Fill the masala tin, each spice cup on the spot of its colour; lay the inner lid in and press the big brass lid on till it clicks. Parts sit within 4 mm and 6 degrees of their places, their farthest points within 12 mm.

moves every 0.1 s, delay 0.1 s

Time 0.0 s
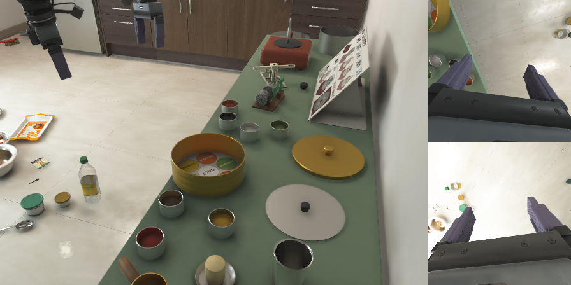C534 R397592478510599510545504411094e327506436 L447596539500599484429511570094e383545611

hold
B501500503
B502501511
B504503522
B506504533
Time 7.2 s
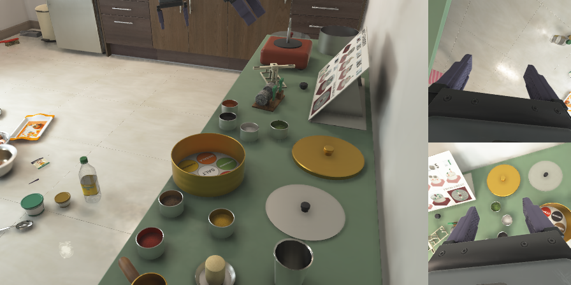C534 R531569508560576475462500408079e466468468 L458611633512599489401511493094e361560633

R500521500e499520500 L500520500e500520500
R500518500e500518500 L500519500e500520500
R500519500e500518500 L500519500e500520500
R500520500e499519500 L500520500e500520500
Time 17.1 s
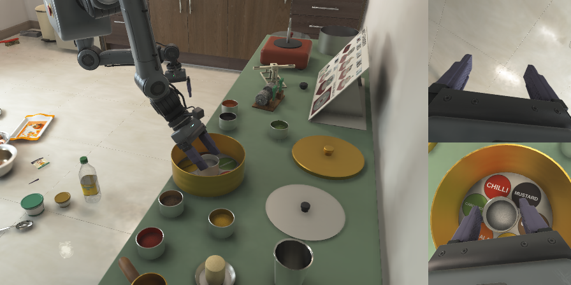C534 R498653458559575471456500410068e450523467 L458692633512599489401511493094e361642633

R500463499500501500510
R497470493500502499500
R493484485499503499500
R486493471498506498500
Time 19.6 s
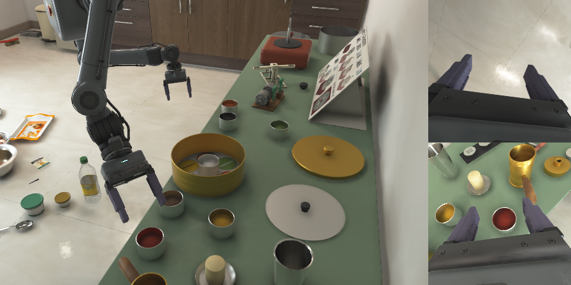C534 R464639389547557433418500442078e444529462 L458694633512599489401511493094e361645633

R499522500e500522499 L500522500e500521500
R500520500e499520500 L500519500e500521500
R500513500e499514500 L500513500e500516500
hold
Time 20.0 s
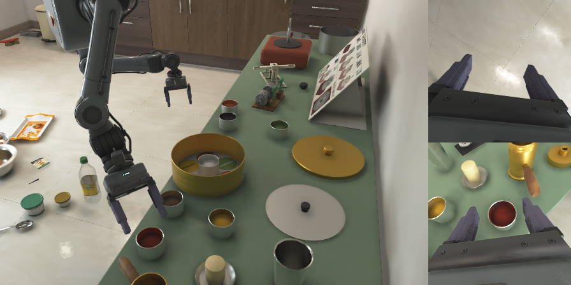C534 R463649389547558433418500442078e443538462 L458704633512599489401511493094e361654633

hold
R501500500
hold
hold
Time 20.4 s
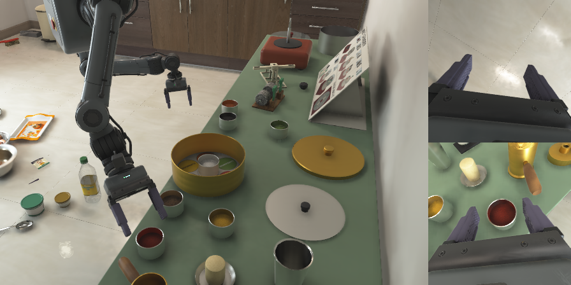C534 R463649389547557433418500442078e443538462 L458704633512599489401511493094e361654633

R502506497
R505511493
R504516495500499500500
R501518498500499500476
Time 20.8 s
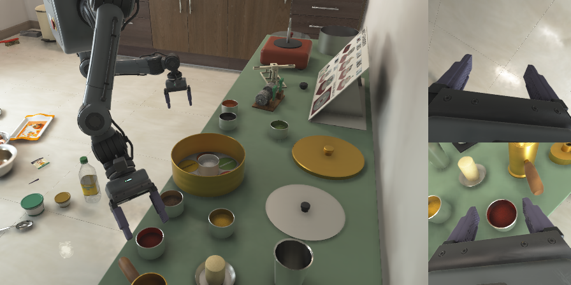C534 R465653387548557434419500442078e445542461 L458704633512599489401511493094e361654633

R500514500
R500508500
hold
hold
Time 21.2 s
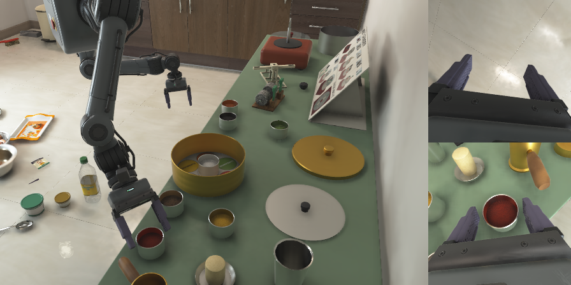C534 R465657387548558434419500441065e446546460 L458704633512599489401511493094e361654633

hold
hold
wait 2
R500494500
R500487500
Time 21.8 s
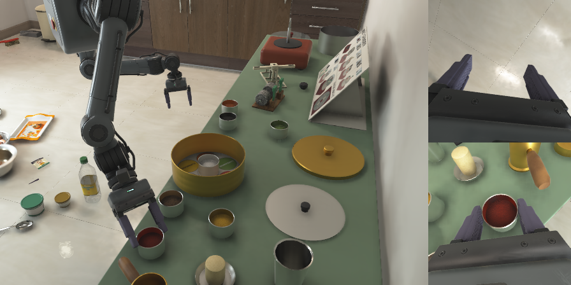C534 R465657387548558434419500441062e445545460 L458704633512599489401511493094e361654633

R500472500
R502459501
R507456508500498500500
R514463518500496500500
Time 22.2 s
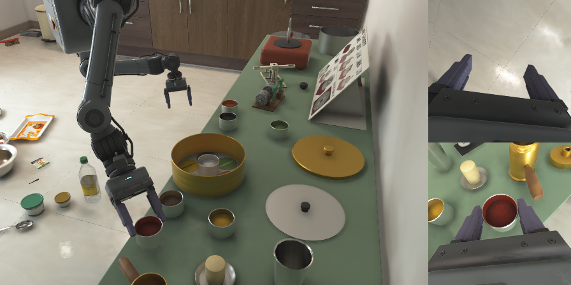C534 R465643388548557434419500441062e442531465 L458704633512599489401511493094e361654633

R523478530500493499500
R530492539500490499500
R533499544500489500500
R534500545500489500500
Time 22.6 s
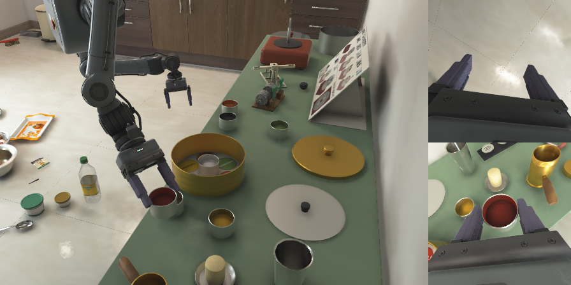C534 R478635404557557441428500431062e443523471 L458704633512599489401511493094e361654633

R534499545500489500500
R534500545500489500500
R534500545500489500500
R534500545501489500500
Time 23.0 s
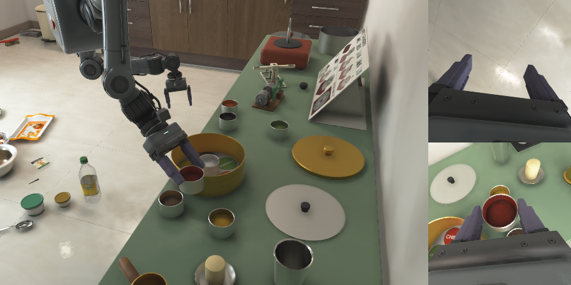C534 R491635422565557450439499421062e444519474 L458704633512599489401511493094e361654633

R534500546501490500500
R533500545500490500500
R531500542500490499500
R527501537500491499500
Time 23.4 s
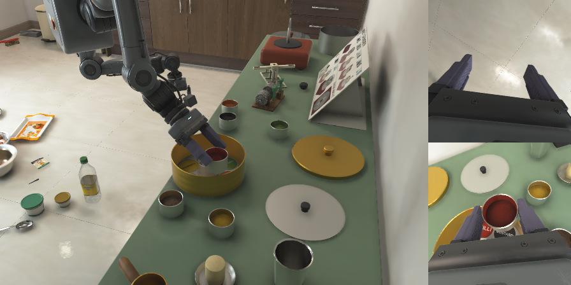C534 R508635444573557462454500411062e445518475 L458704633512599489401511493094e361654633

R517503525500494500500
R509505512500497500500
R504504504
R501502501500499500500
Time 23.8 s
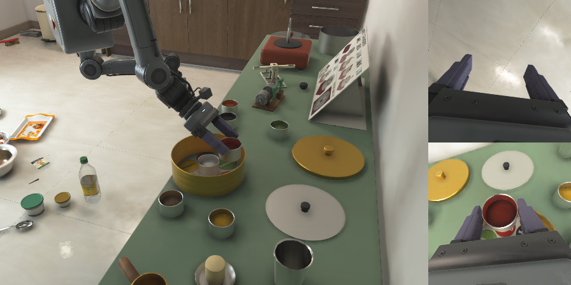C534 R513636452575557466459500409062e447520475 L458704633512599489401511493094e361654633

hold
hold
R500504500
R500510500
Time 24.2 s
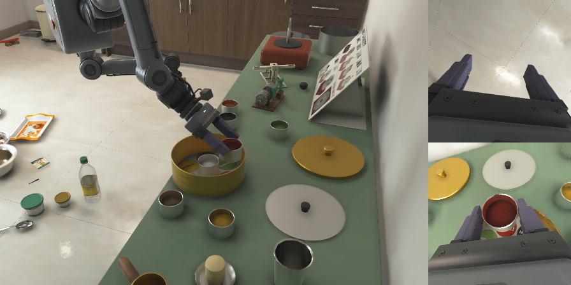C534 R513637452575557467459500409062e447521474 L458704633512599489401511493094e361654633

R500521500
R500530500
R499532499
R499530500
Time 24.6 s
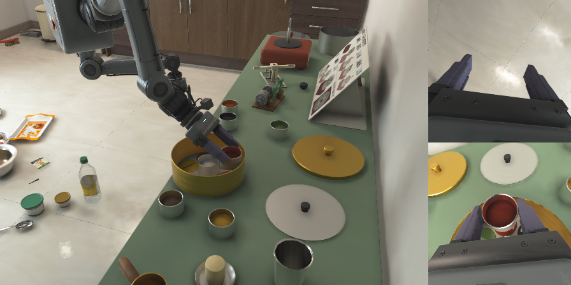C534 R513647452575557467460500409062e451532469 L458704633512599489401511493094e361654633

R500522500
R500513500500500500510
R500506500500500500506
R500503500
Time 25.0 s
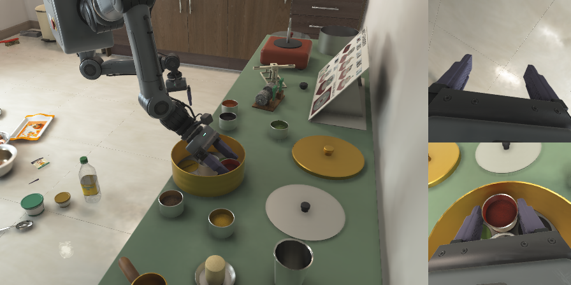C534 R513656452575557467459500409062e453539466 L458704633512599489401511493094e361654633

hold
R500501500
hold
hold
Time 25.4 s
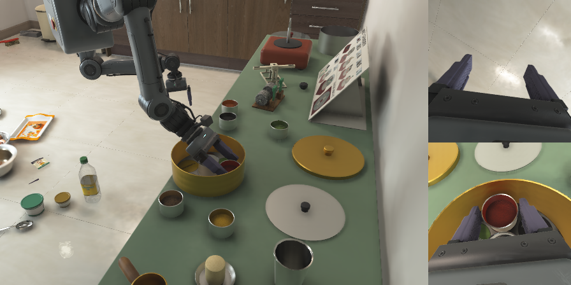C534 R513656452575557467459500409068e453539466 L458704633512599489401511493094e361654633

hold
hold
R500493500
R500485500
R501472500
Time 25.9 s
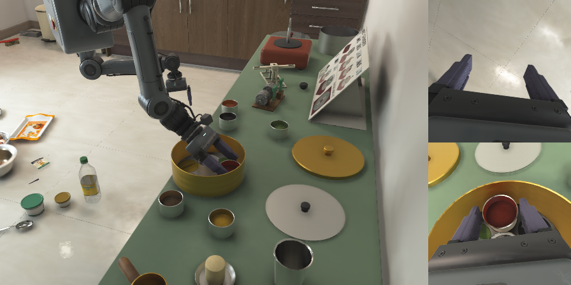C534 R513653452575557467459500409068e452536467 L458704633512599489401511493094e361654633

R501462501500500500460
R503469504501501502460
R507482509503501504460
R515494520505501508500
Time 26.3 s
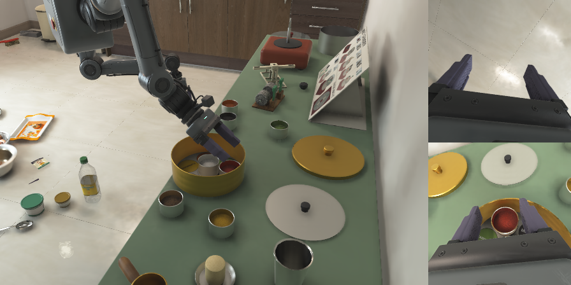C534 R514640454573560467459501409060e448522473 L458704633512599489401511493094e361654633

R522501529507502512460
R526503534508503514466
R527503536508503515500
R527503537508503516500
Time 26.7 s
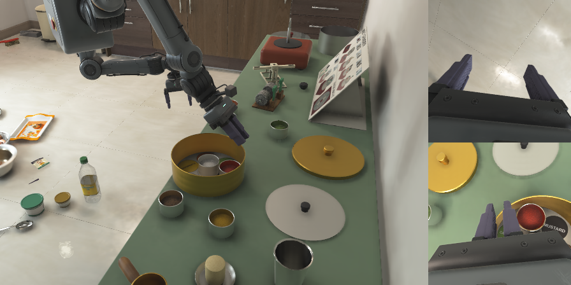C534 R525641468559576473455503410012e451520477 L458704633512599489401511493094e361654633

R527503537508504516500
R527502538508504516500e527513509
R528502539509503516500e530515512
R528502539509503516500e532517514
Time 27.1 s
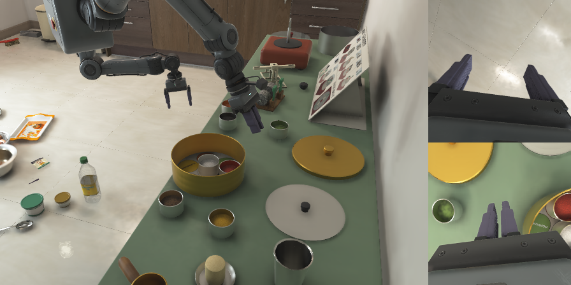C534 R539643487534592483449502414012e462525481 L458704633512599489401511493094e361654633

R528502539509503515500e534517520
R528501539509503515500
R527501539509502515500
R525504537508502514500
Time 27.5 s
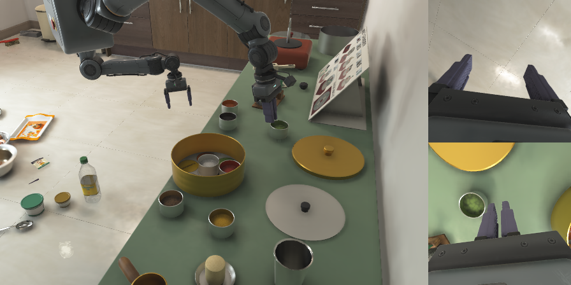C534 R549643501514599493445501416012e478532493 L458704633512599489401511493094e361654633

R521509532507502512500
R513512522505501508500
R506512511503501504500
R502507503
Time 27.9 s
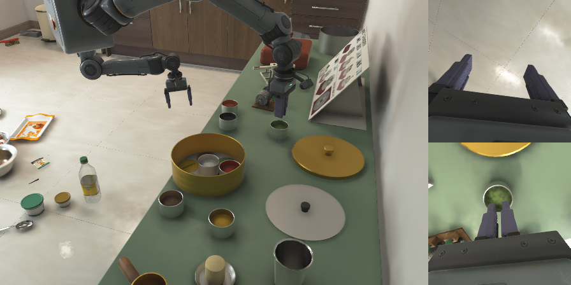C534 R556648512500600500443500418012e488539505 L458704633512599489401511493094e361654633

R501502500500500500500
hold
hold
R500503499
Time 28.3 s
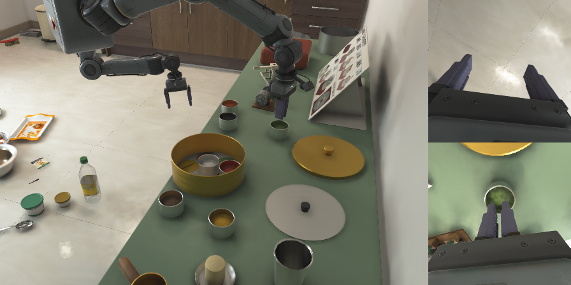C534 R556648512500600500443500418012e488540505 L458704633512599489401511493094e361654633

R500507498
R500514499
R500518500
R500517500
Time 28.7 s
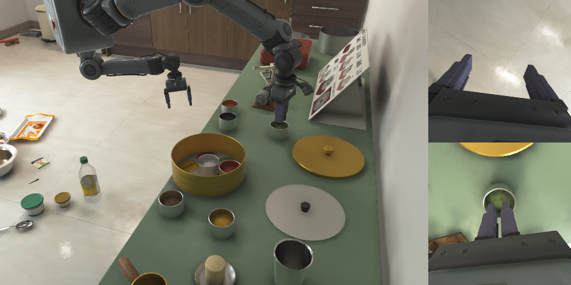C534 R556654511500600500443500418012e489543505 L458704633512599489401511493094e361654633

R501513500500500500521
R500508500
R500504500
hold
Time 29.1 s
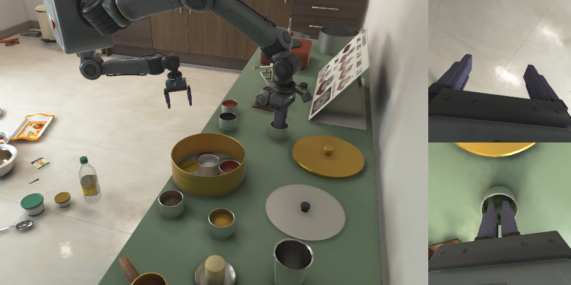C534 R556658511500600500443500418012e490546506 L458704633512599489401511493094e361654633

hold
hold
hold
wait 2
R500495500
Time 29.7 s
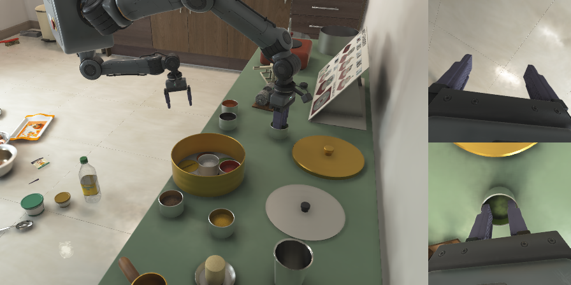C534 R556658511500600500443500418030e490546506 L458704633512599489401511493094e361654633

R500487500
R500472500
R499460499
R494457494
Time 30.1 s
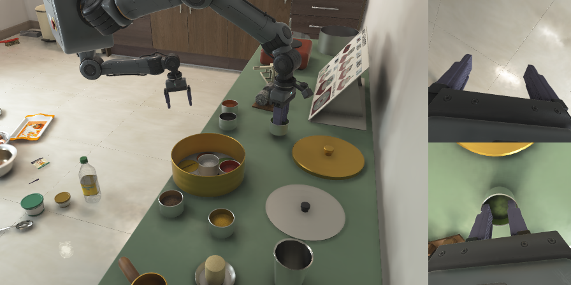C534 R556646511500600500443500418030e487539505 L458704633512599489401511493094e361654633

R486463487500501500500
R475477477500502500500
R466490469500503500500
R462498465500503501500
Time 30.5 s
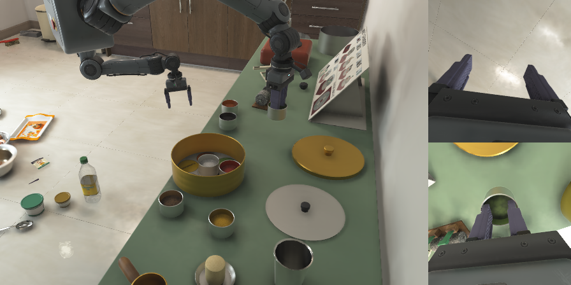C534 R548636504501600500441500419030e477530493 L458704633512599489401511493094e361654633

R461500464500503501500
R461500464500503500500
R461500465500503500500e466492474
R461500465500504501500e467489481
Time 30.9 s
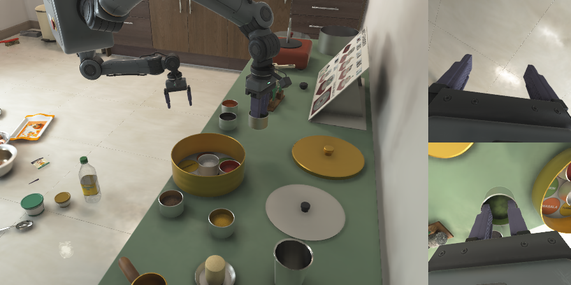C534 R531635488501600500438501422030e462528479 L458704633512599489401511493094e361654632

R462499465500504501500e468489484
R464499467500503500500e470489488
R469500471500502500500
R479503481499502500500
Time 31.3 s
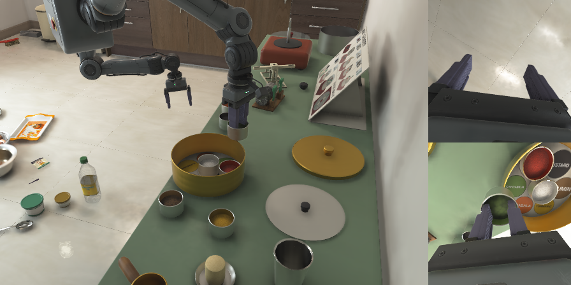C534 R513636472500600501434501425030e449523473 L458704633512599489401511493094e361654633

R489506490
hold
hold
R500500500
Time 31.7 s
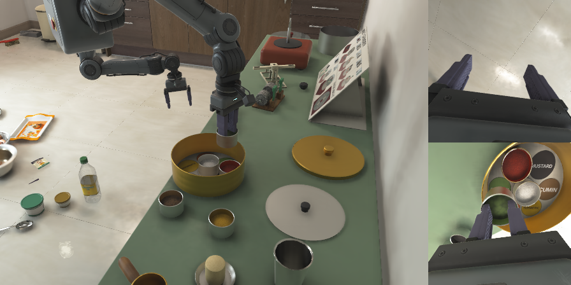C534 R510637469501600500433500426030e447523472 L458704633512599489401511493094e361654633

hold
hold
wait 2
R500504500
R500510499
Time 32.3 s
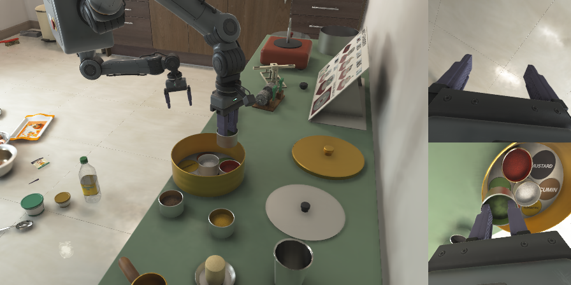C534 R510637469500600500433500426030e447524472 L458704633512599489401511493094e361654633

R500520499
R500529500
R500532501
R500530500
